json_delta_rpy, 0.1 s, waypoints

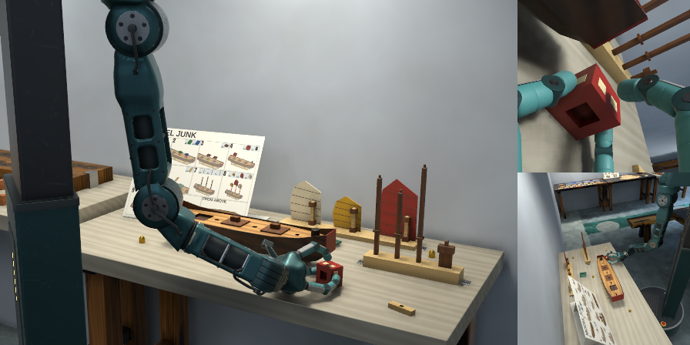R 508 10 787, 97 22 -11, 25 -83 50, 46, tips 0 -36 152, 19 11 149, -30 18 152. Base. Camera -245 -1280 1377, 40 89 -24, 91 -41 0

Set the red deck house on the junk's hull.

{"arm": {"position": {"x": 0.0, "y": 0.0, "z": 1.0}, "grip": 0.23, "thumb": {"thumb_x": 0.0, "thumb_y": 4.0, "thumb_z": -0.9}, "index": {"index_x": 6.9, "index_y": 3.9, "index_z": 3.2}, "middle": {"middle_x": 4.9, "middle_y": -3.0, "middle_z": -1.0}}, "base": {"forward": -0.4, "left": 0.0, "turn_left": 0.0}}
